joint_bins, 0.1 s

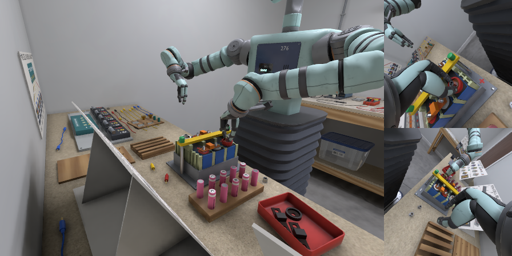R joints 33 63 -23 116 121 -90 -8, 391 -213 206, 0 0 -100, 17 99 0, 15, tips 13 20 104, 13 58 105, 5 36 62. L joints 71 51 -81 109 111 -51 -21, 372 52 125, 0 2 -100, 13 99 2, 6, tips 14 -27 104, 13 -54 105, 5 -37 55. Torso joints 353. Base. Camera 831 476 378, -55 -76 -34, -81 58 2

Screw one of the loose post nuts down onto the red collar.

128 128 128 128 127 128 128 46 128 128 128 128 128 128 128 128 128 120 130 133 141 81 123 198 22 128 130 128 128 128 128 128 128 128 129 128 128 128
